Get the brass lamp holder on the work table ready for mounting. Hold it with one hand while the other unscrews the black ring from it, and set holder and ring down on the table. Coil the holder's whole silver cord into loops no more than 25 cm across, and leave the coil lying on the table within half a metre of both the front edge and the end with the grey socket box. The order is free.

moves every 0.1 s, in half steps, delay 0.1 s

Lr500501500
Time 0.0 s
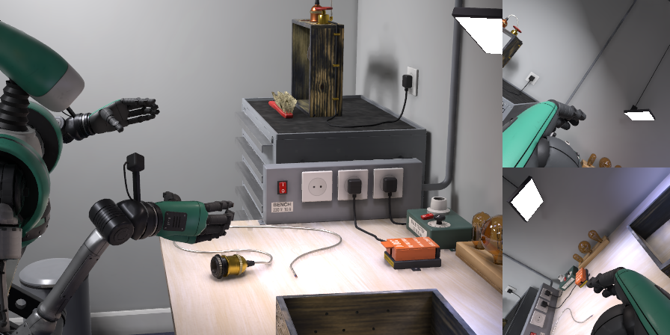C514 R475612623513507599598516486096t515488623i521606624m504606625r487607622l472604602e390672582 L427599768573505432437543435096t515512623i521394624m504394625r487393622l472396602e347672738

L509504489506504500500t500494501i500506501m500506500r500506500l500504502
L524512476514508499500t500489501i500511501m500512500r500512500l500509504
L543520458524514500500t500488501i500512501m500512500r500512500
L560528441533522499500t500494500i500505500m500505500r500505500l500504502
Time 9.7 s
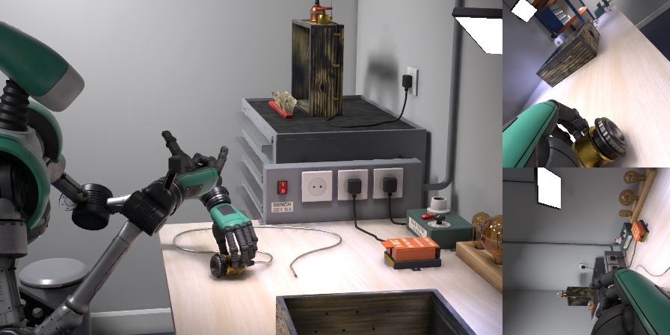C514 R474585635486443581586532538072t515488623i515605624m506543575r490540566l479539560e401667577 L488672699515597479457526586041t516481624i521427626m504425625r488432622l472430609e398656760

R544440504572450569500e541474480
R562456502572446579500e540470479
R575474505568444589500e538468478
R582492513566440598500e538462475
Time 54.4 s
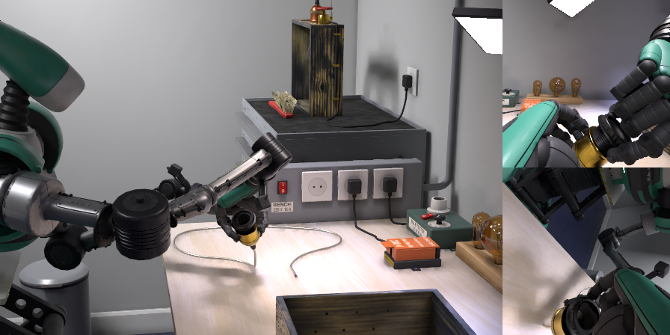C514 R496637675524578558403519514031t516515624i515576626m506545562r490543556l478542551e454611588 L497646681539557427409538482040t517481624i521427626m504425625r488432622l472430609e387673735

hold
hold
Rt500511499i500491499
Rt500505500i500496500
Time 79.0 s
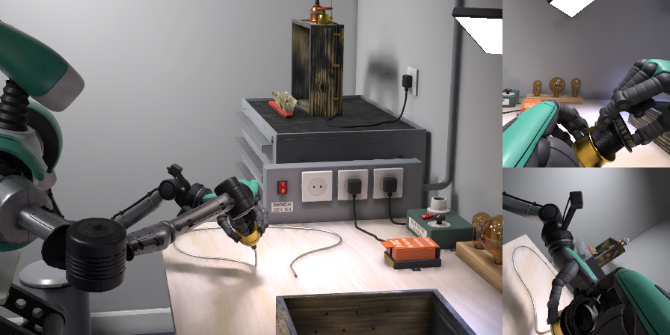C514 R495636674524579557464452580028t515516624i515574625m507544566r490542559l479540554e441617565 L497647681539557427409538482040t516481625i521427625m504425625r488432622l472430609e387673735

R500498503473412437500e552484575
R499498502472412435500t501506500i500496500
R500500500472412435500e543458575
R502502501472418441500
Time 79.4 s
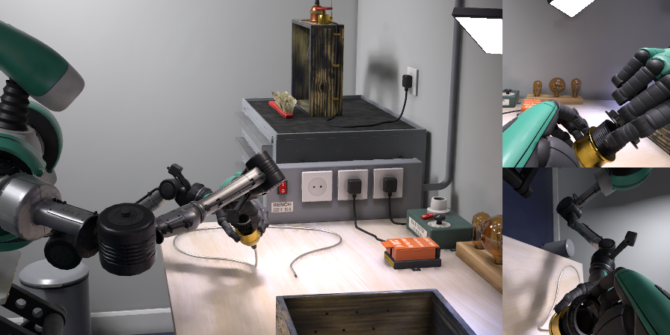C514 R495636674524578558409496542027t516516624i515573625m507544566r490542559l479540554e451613580 L497647681539557427409538482040t516481625i521427625m504425625r488432622l472430609e387672735

R502500501477430448500
R500500500482450463500
R501498498489476482500
hold
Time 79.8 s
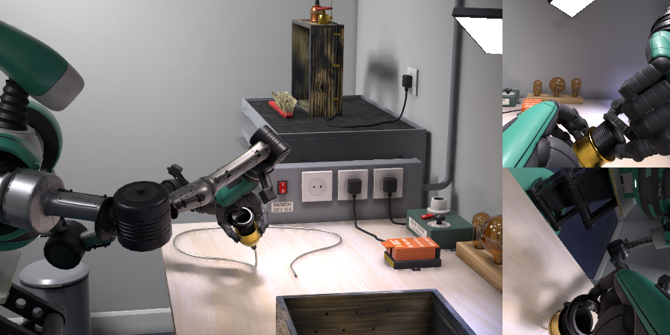C514 R495636674523578558403525505027t516516625i515573625m507544566r490542559l479540554e454608588 L497647681539557427409538482040t515481625i521427625m504425625r488432622l472430609e387672735

hold
R500500500498502499500
R500500500
hold
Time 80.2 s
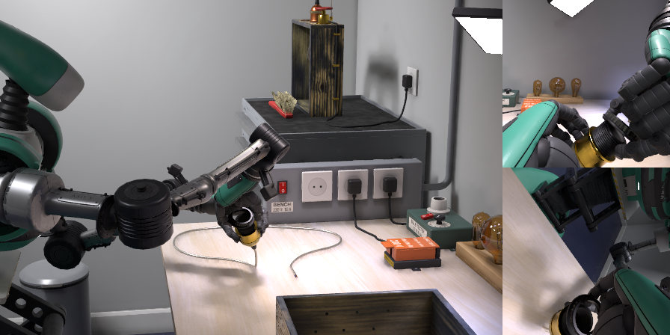C514 R495636674524579557403525505027t516516625i515573625m507544566r490542559l479540554e455608588 L497647681539557427409538482040t515481625i521427625m504425625r488432622l472430609e387672735

R500496497
hold
R497494497
hold
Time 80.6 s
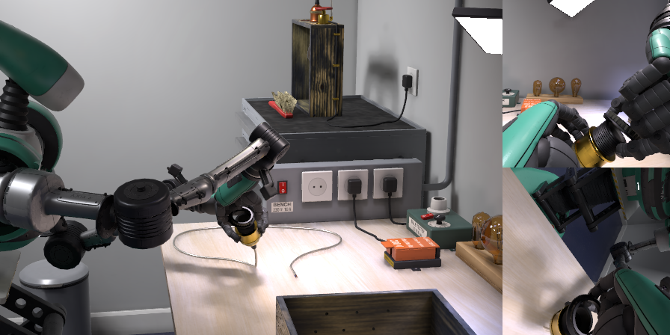C514 R495635674524579557403525505027t516516625i515573625m507544566r490542559l479540554e454608588 L497647681539557427409538482040t516481625i521427625m504425625r488432622l472430609e387672735

R498496499
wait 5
R498500499
Rt499506499
hold
R500498500
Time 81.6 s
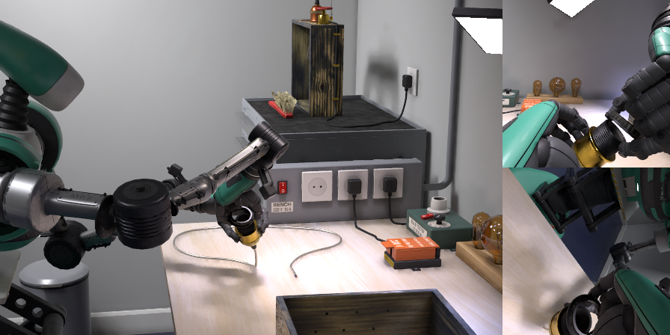C514 R495635673524579557403525505027t515516625i515573625m507544566r490542559l479540554e454608587 L497647681539557427409538482040t516481625i521427625m504425625r488432622l472430609e387672735

hold
R500496497
R495482485e496488486
R491466471500502500500e491480471
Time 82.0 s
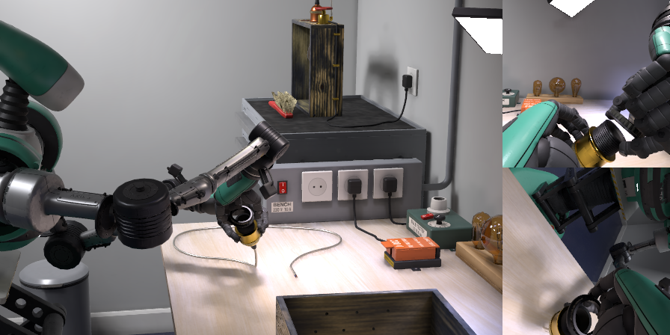C514 R495634672524579557403526505027t515516624i515573625m507544566r490542559l479540554e454607586 L497647681539557427409538482040t516481625i521427625m504425625r488432622l472430609e387672735

R488456453500508503500
R491454441500518506500
R495464442501530508500
R498480451499542513500
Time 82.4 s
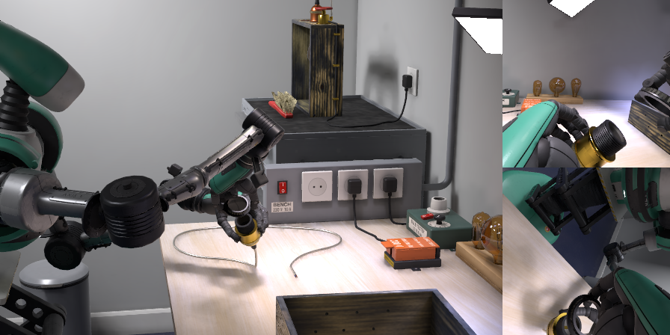C514 R493625661529579554404522518027t515516624i515573625m507544566r490542559l479540554e450604576 L497646681539557427410539482040t516481625i521427625m504425625r488432622l472430609e387672735

R501492456498546514500
R506498457498546514500
R509506457499546513500e467498452
R509514457499548513500
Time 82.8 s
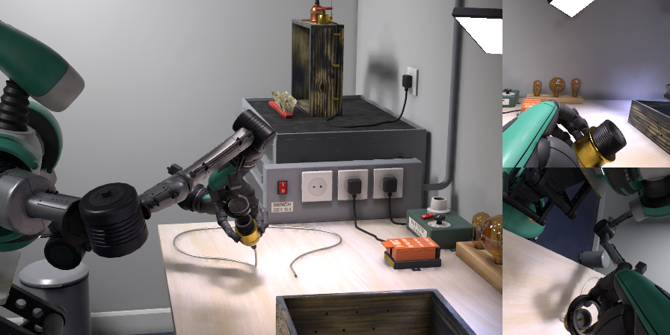C514 R494624652536583543413514546027t515516624i515573625m507544566r490542559l479540554e445604568 L497647681539557427409538482040t516481625i521427625m504425625r488432622l472430609e387672735

R510520458499548513500
R513524461499546513500
R515532462499546513500
R516538464499546513500
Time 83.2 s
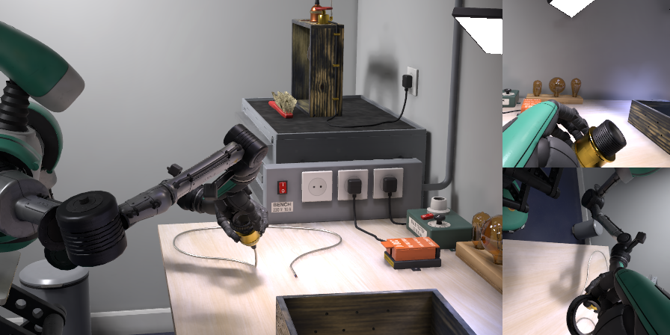C514 R497630642541587527436506577027t515516624i515573625m507544566r490542559l479540554e437605558 L497647681539557427409538482040t516481625i521427625m504425625r488432622l472430609e387673735

R515544465499548513500
R515550468499548513500e471502475 Lt501479495i500513498m501506499
R515556471499546513500t501506500
R514558472499546513500
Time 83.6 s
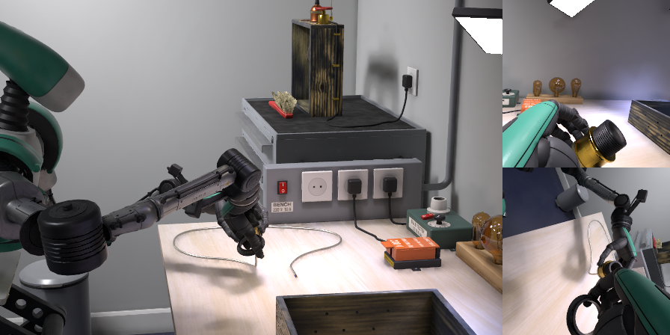C514 R501640635539591514463501593027t515516624i515573625m507544566r490542559l479540554e432606554 L497646681539557427410538482040t515481625i521427625m504424625r488432622l472430609e387673735

R513566477499548513500
R512570481499546513500
R509578484498542511500
R509580487498538509500
